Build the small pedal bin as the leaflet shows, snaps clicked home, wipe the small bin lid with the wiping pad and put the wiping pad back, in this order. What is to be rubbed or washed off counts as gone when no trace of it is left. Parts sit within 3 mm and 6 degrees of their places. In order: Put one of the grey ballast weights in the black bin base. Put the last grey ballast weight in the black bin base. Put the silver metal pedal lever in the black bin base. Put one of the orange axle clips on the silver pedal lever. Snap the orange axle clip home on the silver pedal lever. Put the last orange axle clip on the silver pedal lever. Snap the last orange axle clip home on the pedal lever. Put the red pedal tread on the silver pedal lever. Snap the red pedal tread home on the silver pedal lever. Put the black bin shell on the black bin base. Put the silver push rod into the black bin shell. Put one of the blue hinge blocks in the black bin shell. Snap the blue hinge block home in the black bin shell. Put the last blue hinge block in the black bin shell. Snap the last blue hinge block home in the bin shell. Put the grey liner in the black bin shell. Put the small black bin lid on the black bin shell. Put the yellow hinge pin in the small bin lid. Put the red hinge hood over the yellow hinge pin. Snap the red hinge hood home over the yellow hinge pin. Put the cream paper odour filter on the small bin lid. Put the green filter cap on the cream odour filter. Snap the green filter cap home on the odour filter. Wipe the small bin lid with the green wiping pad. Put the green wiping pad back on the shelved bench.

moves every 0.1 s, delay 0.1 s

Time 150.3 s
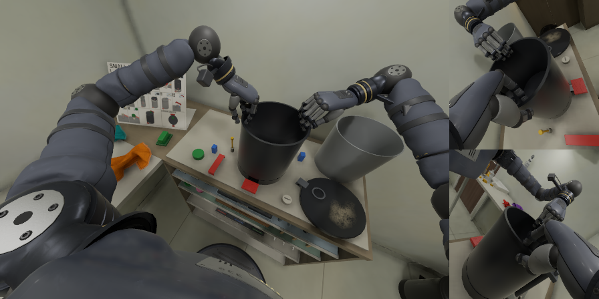C551 R565582336456590496411456486000t516540623i521553625m506550625r488550622l473558608e610568270 L515580342500600500401500513003t515467624i516441626m507457574r490460566l478460559e418559333

Rt497530484i498480490m498492496l501499500 Lt500496500i501506499
Lt499496500i500502499
R500501500t496529485m499491495 L500500500t500496500
R499504500m500490494 L500503500t500495500
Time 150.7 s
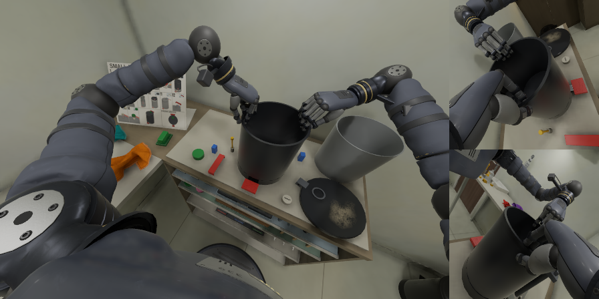C551 R565582336456590496411456486000t516540623i520554625m505550625r487550622l474559609e610568269 L515580342500600500401500513000t515462624i516446626m507457574r490460566l478460559e418559333

R498507500 L500507500t501488496i502515495m500500499r500499499
R498511500 L500509500t503475488i505527487m500500497r500500497l501500498
R498513501 L500510501t505465479i508536478
R498513501t505531483i499481491m502491495r501494497l499500500 L500509501t505465480m500500497r500500497l501499497
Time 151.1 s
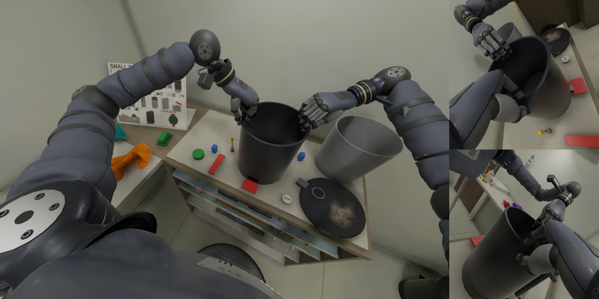C551 R565583336456590497411456486000t515540623i520554625m503550625r487550622l473559609e610569270 L515582343500600500401500513000t515460624i517448625m507457573r490460565l478460559e418560334

R498513501499499500500 Lm500500497r500500497
Lm500500497r500500497l500500498
R498511500 L500506500m500500497r500500497l500500498
R499506499 L500501500
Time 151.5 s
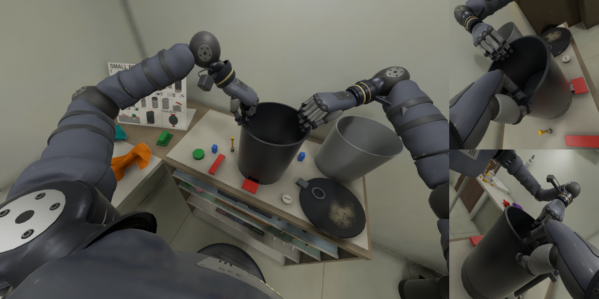C551 R565583337456590497411456486000t518540622i523554625m504550625r487550622l473559609e610569270 L515582343501600500401501512000t516460624i517449625m507456569r490460561l479460556e418560334

R500501499 L500496500m500500497r500499497l500499498
R500500499 L500496500
hold
Lm500500497r499499498l500499498
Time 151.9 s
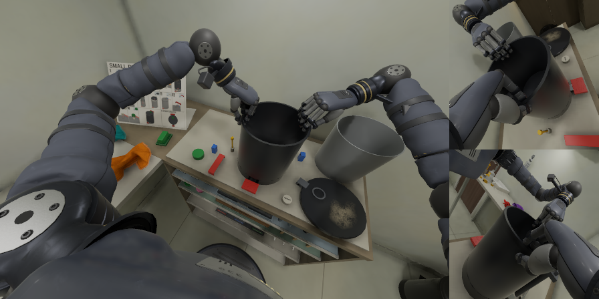C551 R564582336456590496411456486000t518540623i523554625m504550625r487549622l473559609e609568270 L515581342500600499401500513000t516460624i517449625m507456566r490459558l478459553e418559333

hold
R500501499500500500500t501524489i497486494m501493496r501496498 L499497500t503473487i506527486m500500499r500499499
Rt500509497i499495498m500498499r500499500 Lt501490497i502510497m500500501r500500501l500501501
Rt500499500i500501500m500501500r500501500l500501500 Lt500501500i500499500m500500502r501501501
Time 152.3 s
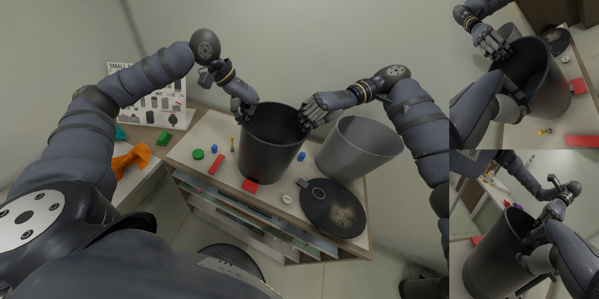C551 R565582336457590496411457486000t518540623i523554625m504550625r487549622l473559609e609568270 L515581342500600500401500513000t516460624i517449625m507456564r490459556l478458551e418559333

Rt500498500i501502500m500502500r500502500l500502500 Lt500502500i500498500
Rt500497500i501503500m500503500r500504500l500504500 Lt500503500i499498499
Rt500496500i501503500m500504500r500505500 L500499499t500504500i499497499
R500501499t499486501i500512500m500515500r500517500l500510500 Lt500511500i499488499m500500502r499500503l501501503
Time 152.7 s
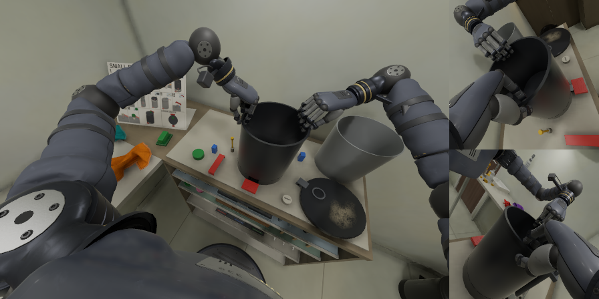C551 R565583336457590496411456486002t518538623i523557625m504553625r487552622l473561609e609569270 L515581342500600500401500513000t516462624i516445626m507456565r491459557l478459553e418559333

Rt498486501i500515500m500515500l500510500 Lt500509500i499488500r499501504l501501504
Rt498491501i498510500m500512500l500507500 Lt499507500m500500507l500501503
Ri498503500r501505500l500503500 Lr500500505l500500502
Rm500502500 Ll500500502
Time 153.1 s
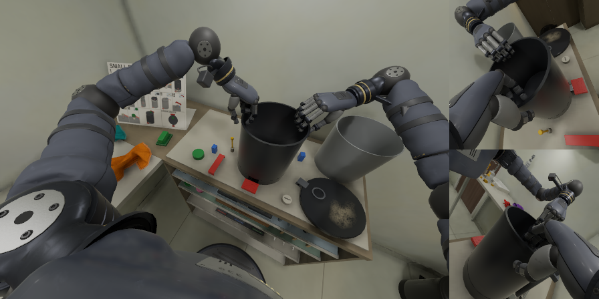C551 R565583336456590496411456486030t516524624i523571625m504567625r487568622l472571609e609569270 L515581342500600500401500513011t516472624i515434625m507456568r490460561l478460556e418559333

Lm499500502
R500498500 L500498500i500501500m499500502r500500502l500500502
R500488500 L500490500
R500477499 L500481500m500500501r500500501
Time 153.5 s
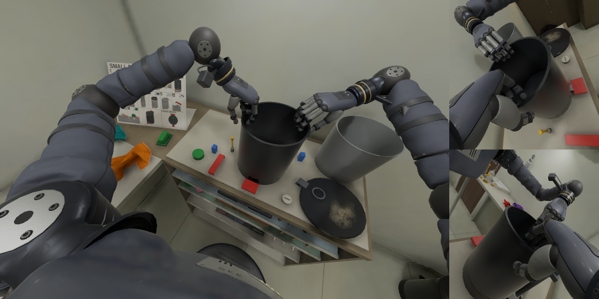C551 R565583336456590496411456486030t515524624i521570625m504569625r488570622l472572609e609569270 L515580342500600500401500513013t515473624i515433625m506457573r490460565l478460558e418559333

R500474499e501484502 L500479499l501500501
R500477500 L500481499
R500487500 L500489500l501501501
hold
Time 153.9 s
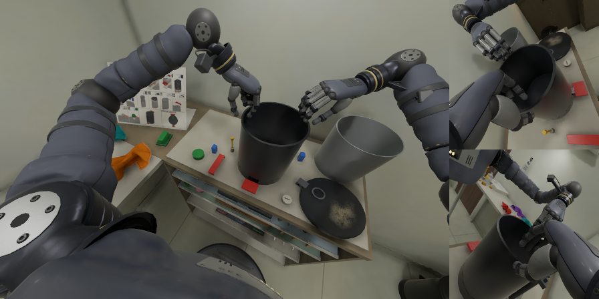C551 R565573336456590496411456486030t515524624i521570625m504569625r488570622l472572609e609563271 L515572342500600500401500513013t515473624i515434625m506457574r490460566l479460559e420556334

hold
R500500500
hold
Rt499496501i499505501m500496498r500499499
Rt499485502i498517502m501483487r500488493l501494499
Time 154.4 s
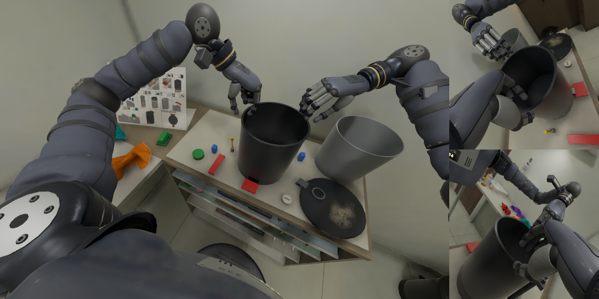C551 R565572336456590496411456486030t515524624i521570625m504569625r488570622l472572609e609563271 L515571342500600500401500513013t515473624i515434625m506457574r490460566l479461560e420555334

Rt500473501i496529500m501477470r501476477l505478490
Rt500469498i495529497m502480459r502472457l507469472
Rt501476497i496520496m501491467r502483453l505475457
Rm501497479r501495469l502489462
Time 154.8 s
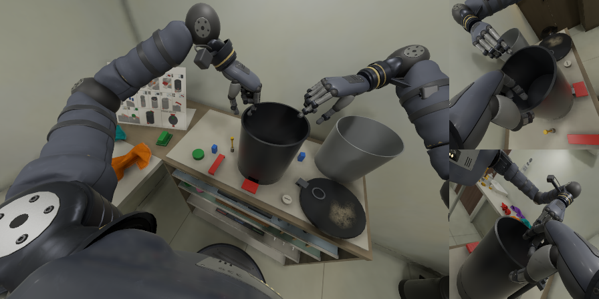C551 R565572336456590496411456486056t515501626i518596626m505546596r489545599l477550599e609563271 L515571342500600500401500513013t515473624i515434625m506457574r490460566l479461560e420555334

Rt500495499l501498481 L500499500
Rm500499495r500501497
Rm500500498r500500498l500500498
Rl500501497
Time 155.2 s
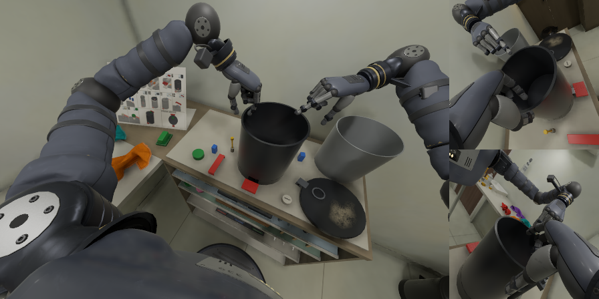C551 R565572336456590496411456486072t515488623i515605623m506543575r490540568l479538563e609563271 L515571342500600500401500513013t515473624i515434625m506457574r490460566l479461560e421555334

hold
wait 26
R500500500500501500500t500501500i500498501 L499499501500499500500
R500500500497507499500t500509501i500484501 L492492510500495500500
R501500499494512497500t500511501i500482497 L485484522500490500500
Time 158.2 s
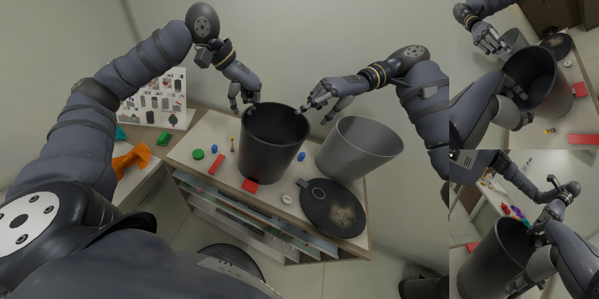C551 R564572336456590496411456488071t515489623i515605624m506543574r490540566l479539560e609563271 L514571343500600500401500511013t515473624i515434625m506457574r490460566l479461560e420555334

R501499499493515496500t500514500i500485495 L479477531500486500500
R500499500493516496500t500512494i500488484 L475473536500484500500e490485495
R500500500493516497500t500513488i501489486 L473471538501483500500e491483495
R501500500493516497500t500512484i501489490 L473472537501483501500
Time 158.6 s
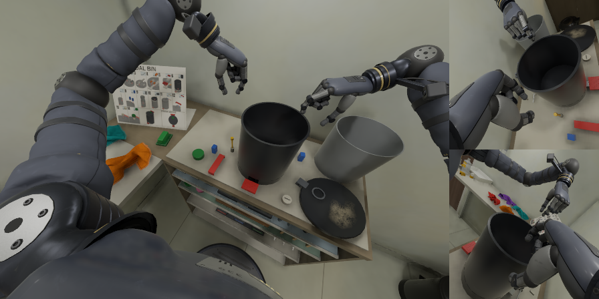C551 R565572336461592496409462517039t515508619i516579611m506543574r490540566l479539560e616563264 L503558360500600500401500486013t515473624i515434625m506457574r490460566l479461560e415549332

R501499499493516496500t501511487i501490496 L478477530500486500500
R501499499493516496500t501513492i501490499 L485483522500489500500
R501500500493516496500t501510497i501495499e510492488 L492491512
R501500500493516496500t501511499i500495500
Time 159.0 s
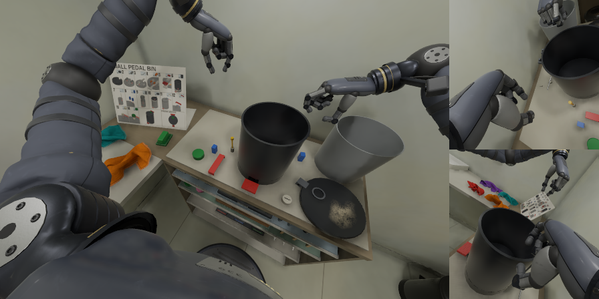C551 R565572336465593495413470540021t516521607i517569608m506543574r490540566l479539560e619562260 L496551369500600500405500470013t515473624i515434625m506457574r490460566l479461560e415546331

R501499500493516496500t500501500i500498499
R501500500493516497500t500503498i501492497m500500498r500500498l500500498
R500499500493516497500t500499500i500498500m501500500r500500499l500500499
R501500500493516496500t501502500i500499501m500500501r500500501
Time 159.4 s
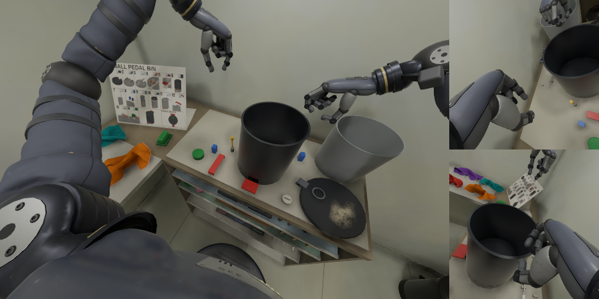C551 R566572336468595492425480563012t517526605i518564606m506543573r490540565l479539559e622558256 L496551370500600500405500470013t515473624i515434625m506457574r490460566l479461560e415545332

R501500500493516496500t501502501m500500501r500500501 L500500500500499500500
R501500500493516496500t501507498i501493498m500500499r500500499l500500499
R501501500493516496500t500502500i500500501m500501500r500501500l500500501e503486495
R501502501493516496500i500501501r500500501
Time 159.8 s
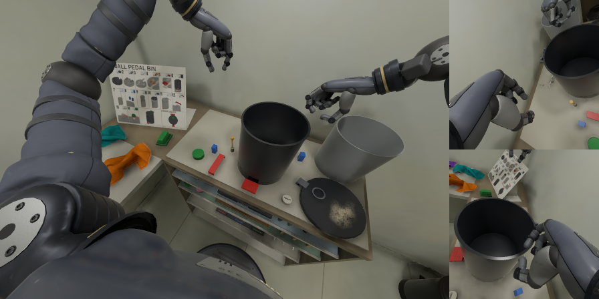C551 R566572336472595489442492581007t518530605i518561607m506543574r490540565l479539559e624554254 L496551370500600500405500469013t515473624i515434625m506457574r490460566l479461560e415545332

R501504502493516496500m500500501r500500501
R502506503493516497500
R503507504493516497500
R503510504492516496500
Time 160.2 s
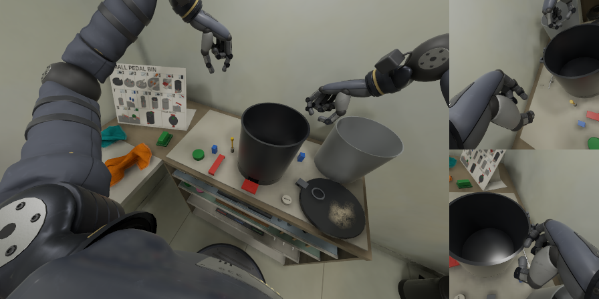C551 R568575337474595485467506594009t517530606i518564608m506543574r490540566l478539560e624549253 L496552370500600500405500469013t515473624i515434625m506457574r490460566l479461560e415546331

R503513505493516496500
R504516506493515496500
R506519508493515496500e495494506
R507523510493515496500
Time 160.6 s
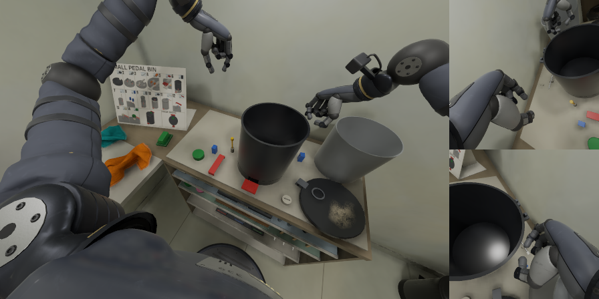C551 R569581339475595480488517598009t517530606i518564608m506543574r490540566l478539560e623548255 L496551370500600500405500469013t515473624i515434625m506457574r490460566l479461560e415546332

R507527512493515496500
R508532514493516496500
R508534514493516496500
R508535514493516496500
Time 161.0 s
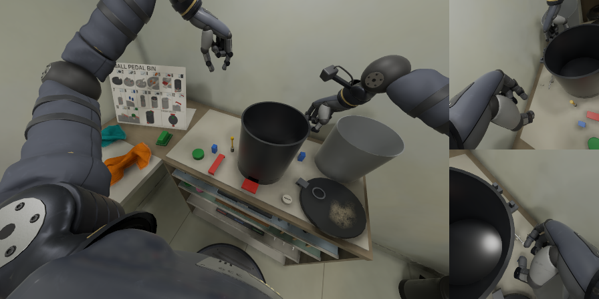C551 R573593344475594476512528595009t517530606i518564608m506543574r490540566l478539560e619547260 L496550370500600500405500469013t515473624i515434625m506457574r490460566l479461560e415545332

R509535514493516496500
R509535514493516496500e485508517
R509534514493516496500e483508518
R509535514493516496500e481510519
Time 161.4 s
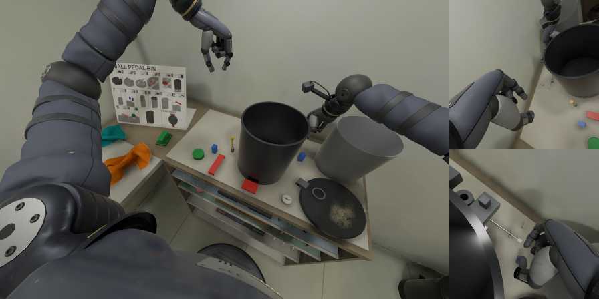C551 R577609351474592471537537585009t517530606i518564608m506543574r490540566l478539560e613552268 L496551370500600500405500469013t515473624i515434625m506457574r490460566l479461560e415545331

R509536514493516496500
R508536513494515496500
R506533509496510497500
R503527505498506498500
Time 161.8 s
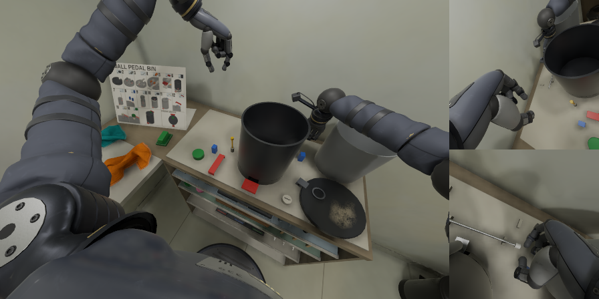C551 R580625356472590468557543570009t517530606i518564608m506543574r490540566l478539560e604557276 L496551370500600500405500469013t515473624i515434625m506457574r490460566l479461560e415545331

R502515502
hold
hold
hold
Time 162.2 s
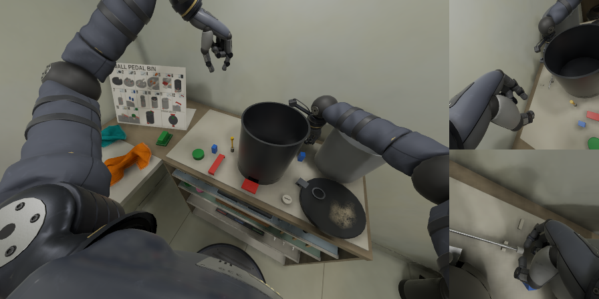C551 R581630357472590468560543568009t517530606i518564608m506543574r490540566l478539560e600562278 L496551370500600500405500469013t515473624i515434625m506457574r490460566l479461560e415545332

R499508501
R499515502
R499514501
R499508499
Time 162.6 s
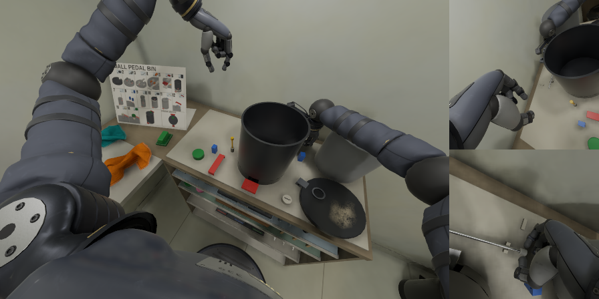C551 R581634358472590468560543568009t517530606i518564608m506543574r490540566l478539560e599564279 L496551370500600500405500469013t515473624i515434625m506457574r490460566l479461560e415545331

R498505498i500501500
R498504498499499500500
hold
Rt500504500i500497500
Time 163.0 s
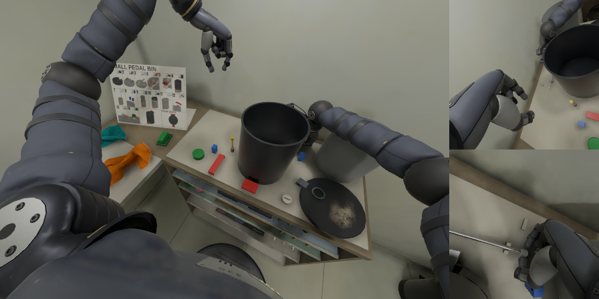C551 R581635358473591469560541568009t517530606i518564607m506543574r490540566l478539560e599564279 L496551370500600500405500469013t515473624i515434625m506457574r490460566l479461560e415545332

Rt500505500i500496501
hold
R498504498i500496500
Rt500502500i501495500
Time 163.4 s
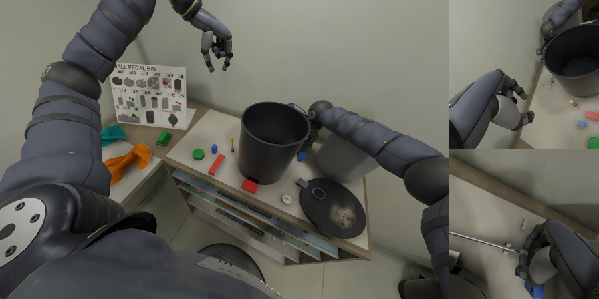C551 R581635358473591469560541568004t517534606i518561608m506543574r490540566l478539560e599564279 L496551370500600500405500469013t515473624i515434625m506457574r490460566l479461560e415545332

Rt500497500i501495500
Rt500496500i501495500
Rt500501499i500498499
Rt501511495i501492494m500500497r500500497l501500498
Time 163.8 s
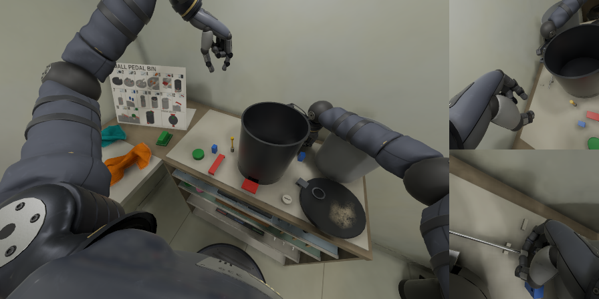C551 R581635358473591469560542568003t517532606i519556608m506543574r490540566l478539560e599564279 L496551370500600500405500469013t515473624i515434625m506457574r490460566l479461560e415545332

Rt502519491i503486491
Rt503519489i504484489m500500497r500500497l501500497
Rt503519489i504483489m500500497r500500497l501500497
R499502498t503520488m500500497r500500497
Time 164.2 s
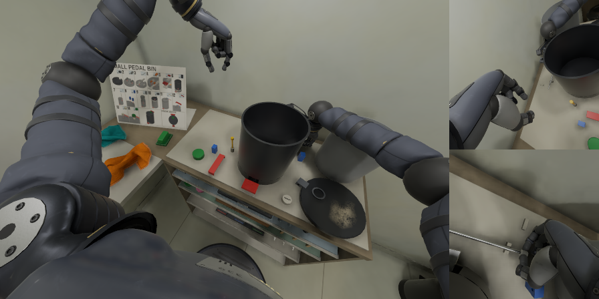C551 R581635358473591468560542569002t517534607i518557607m507543571r490540563l479539557e599564279 L496551370500600500405500469013t515473624i515434625m506457574r490460566l479461560e415545332

R499497498m500500497r500500497l500500498
R499490499500500500500m500500497r500500497l500500498
R500482500501496499500e504487499
R502476502502493498500t503518489i504482487m500500497r500501497l500501498
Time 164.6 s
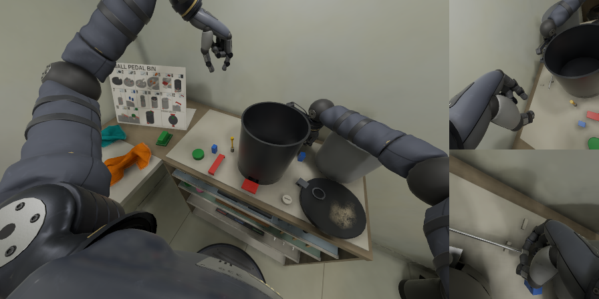C551 R580632357473591468559542569000t517536606i518557608m507544567r490540560l479540554e600563278 L496551370500600500405500469013t515473624i515434625m506457574r490460566l479461560e415545331

R502471503503490498500
R503468503504488498500m500500497l500501498
R503467503505489497500
R502466503507491496500i504483488m500501498r499501499l500501498
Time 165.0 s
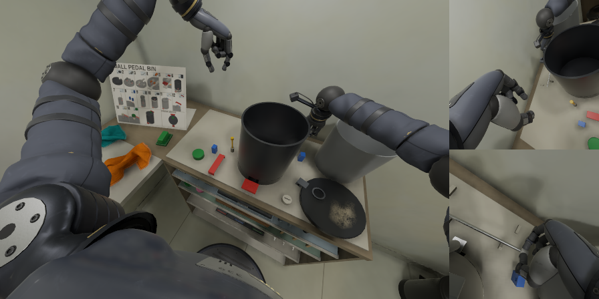C551 R582620359482593470548536580000t519536606i519556608m507544564r490541558l479541552e603557277 L496551370500600500405500469013t515473624i515434625m506457574r490460566l479461560e415545331

R501466503510495495500e511479491
R501466502511498494500
R500466501512500494500r500501499
R500468500513500494500
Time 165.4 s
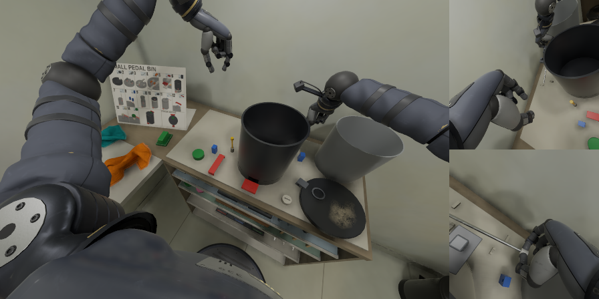C551 R583605361492598483545519587000t519536606i519556608m507545563r490542557l478542551e607548273 L496551370500600500405500469013t515473624i515434625m506457574r490460566l479461560e415545332

R501472500512500494500
R500478500510500495500
R500488500
hold
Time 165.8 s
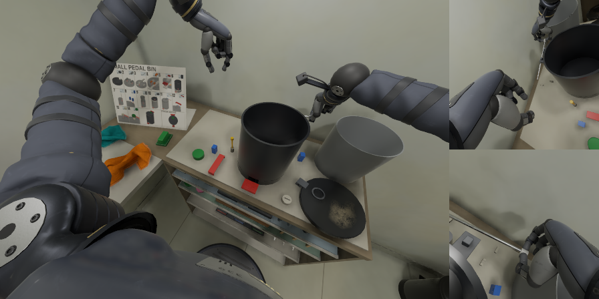C551 R583593361500600500545500589000t519536606i519556608m507545563r490542556l478542551e612542269 L496551370500600500405500469013t515473624i515434625m506457574r490460566l479461560e415545332

R500501500500500500500
hold
R500500499
hold
hold
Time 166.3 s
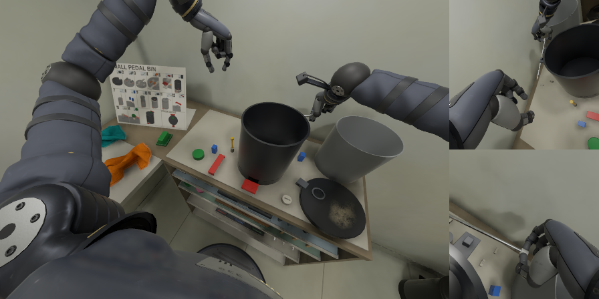C551 R583594361500600500545500589000t519536606i519556608m507545563r490542556l478542551e612542268 L496551370500600500405500469013t515473624i515434625m506457574r490460566l479461560e415545332

R499486501501498498500t500517490r500501500e499490498
R498472502503495495500e498483498
R496462504503493493500e496480498
R495458507503492492500
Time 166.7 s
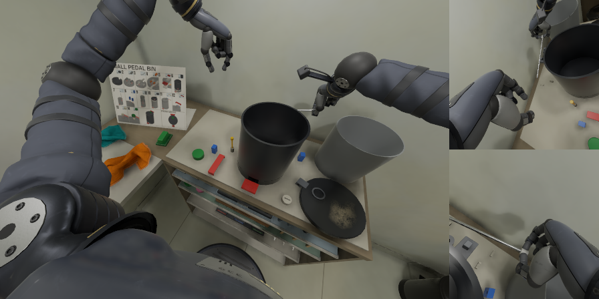C551 R583586362505600502541496591000t518536606i519556608m507545563r490543556l478542551e611538268 L496551370500600500405500469013t515473624i515434625m506457574r490460566l479461560e415545331

R493457511504491492500
R491459513504491492500
R490460516503491492500
R488461517503491491500
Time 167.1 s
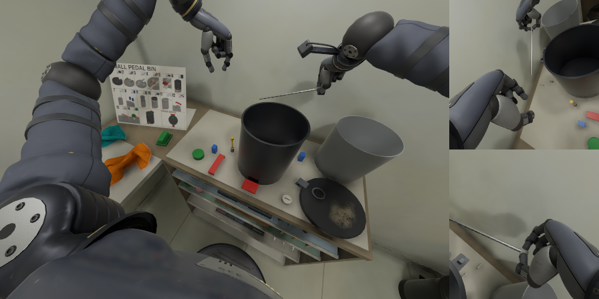C551 R580567367517598509527486595000t518536606i519556608m507545563r490543556l478542551e607530269 L496551370500600500405500469013t515473624i515434625m506457574r490460566l479461560e415545331

R487465514505490490500e484482505
R488468510506489489500
R489472506505488489500
R489477503505488489500
